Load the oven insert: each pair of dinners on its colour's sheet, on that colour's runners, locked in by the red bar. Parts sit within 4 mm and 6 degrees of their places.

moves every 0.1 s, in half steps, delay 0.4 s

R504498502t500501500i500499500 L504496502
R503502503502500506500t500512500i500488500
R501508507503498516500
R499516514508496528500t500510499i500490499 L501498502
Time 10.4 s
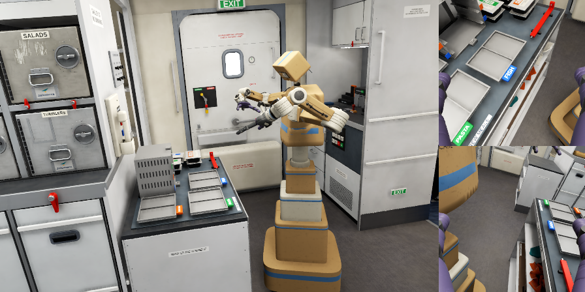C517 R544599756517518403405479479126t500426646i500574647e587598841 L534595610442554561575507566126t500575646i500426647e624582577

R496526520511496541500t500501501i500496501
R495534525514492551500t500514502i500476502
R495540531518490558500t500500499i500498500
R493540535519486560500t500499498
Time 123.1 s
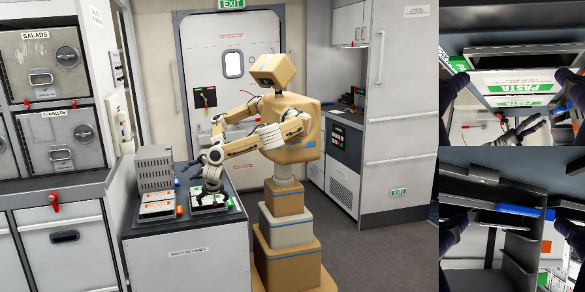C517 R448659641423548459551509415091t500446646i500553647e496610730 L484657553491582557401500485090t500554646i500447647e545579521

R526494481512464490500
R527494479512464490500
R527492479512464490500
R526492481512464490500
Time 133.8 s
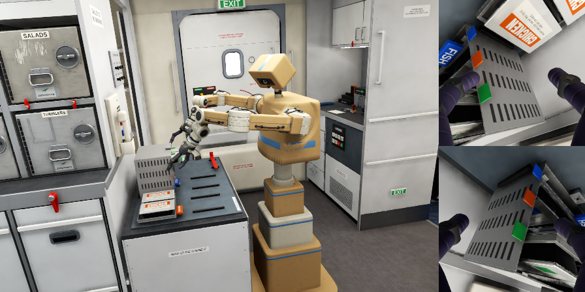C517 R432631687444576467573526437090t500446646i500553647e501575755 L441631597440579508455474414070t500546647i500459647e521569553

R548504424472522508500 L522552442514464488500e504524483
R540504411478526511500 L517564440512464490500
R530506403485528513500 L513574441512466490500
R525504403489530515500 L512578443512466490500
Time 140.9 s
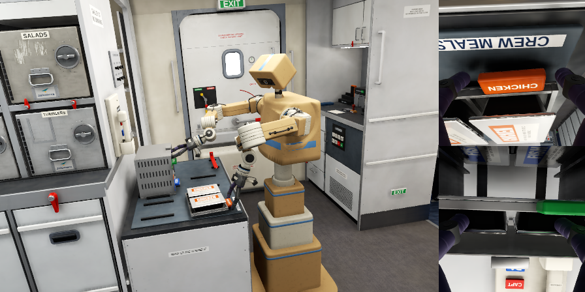C517 R428630645408536486515500401091t500446646i500554647e491589712 L504671576459591493516500401090t500554646i500447647e530580535

R556512492512468492500t500499500 L493470480503536503500
R542516485512468492500 L490478477503536503500
R533520483512466490500 L486482475503538503500
R527520482512464490500 L485482473502538506500
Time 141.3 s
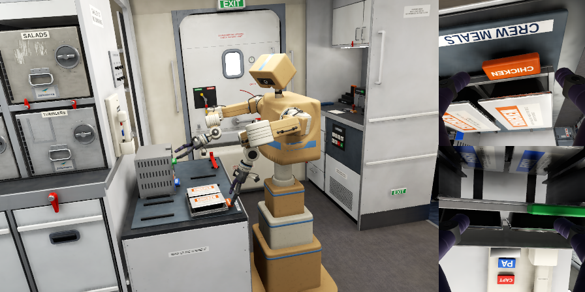C517 R439630646410538478525503403089t500447646i500553647e491593715 L506663575457590502500502400090t500554646i500447647e537577528

R524518482511464491500 L485484473502538506500
R526516481512464492500 L485486476502538506500
R526516481512464492500e503482519 L483486477502538506500
R523518481511464491500 L482488476501536504500
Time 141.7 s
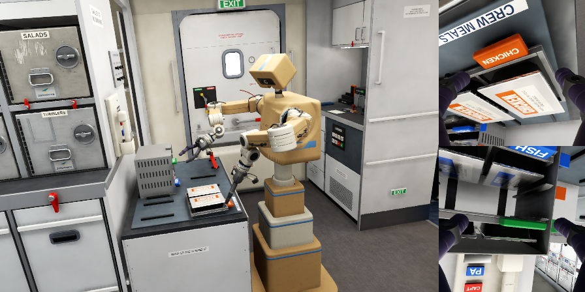C517 R447635642420546462547509412090t500446646i500553647e491588723 L503659570457589515474503404090t500554646i500447647e555579515

R523516481511466491500 L482490476503536503500
R523518483512466492500 L483490477504538505500
R523518483512466492500 L482492479502536506500
R523516481511464491500 L480494480502536506500
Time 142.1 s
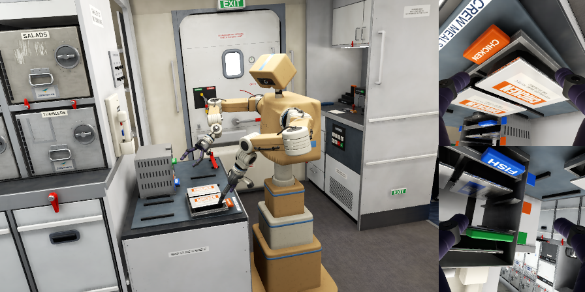C517 R452640637434554448568513428090t500446646i500553647e491583728 L499657565459587528449504414090t500554646i500447647e567581511

R523516481511466491500 L479498481501536504500e469492510
R521516482512466492500 L479500481501536504500e462488514
R521518482512466492500 L479500481501538504500
R520516480512466492500 L480502483501536504500
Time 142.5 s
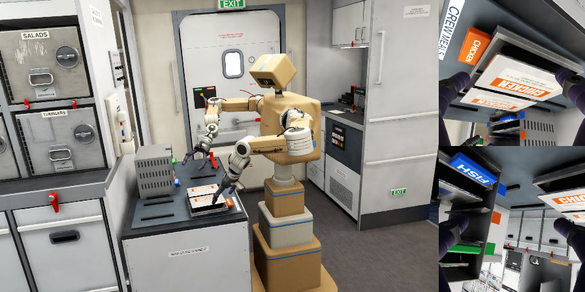C517 R457644632452563438585514448090t500446646i500553647e491582730 L495655560466585540428504431090t500554646i500447647e569582510

R521516482511466491500 L479502484501536504500
R523516481512466492500 L479500484501534504500
R523518481512466492500 L481500487503530503500
R520516480512466492500 L488498492501522502500
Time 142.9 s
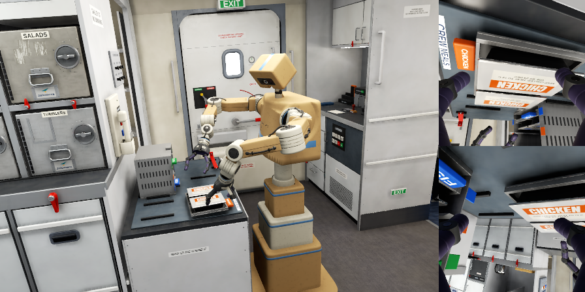C517 R461649627472570435595512472090t500446646i500553647e491581726 L490656556476583550412502453090t500554646i500447647e562580512

R521516482512466492500 L495498497500512503500
R521514482512468492500 L500496500
R520512483510474494500
R515508487506480495500
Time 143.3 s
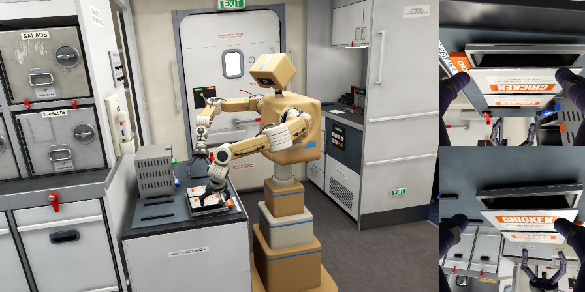C517 R466653623493577436600507497090t500446646i500553647e491581719 L486657552486582556403501474090t500554646i500447647e552579517

R509502495503488497500
R504500502502496499500
hold
hold
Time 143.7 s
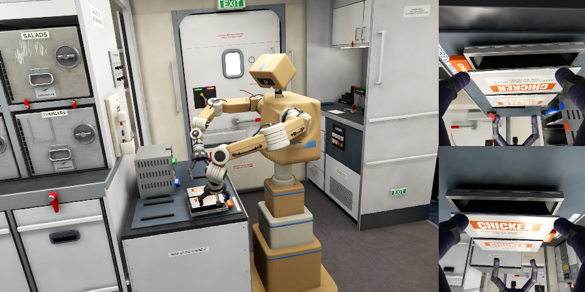C517 R470656619510581443598501519090t500446646i500553647e492580706 L486657552487582556403500478090t500554646i500447647e549578519

hold
hold
R503512497 L499514508
R503528492 L497530515499500498500
R504540486 L496542520
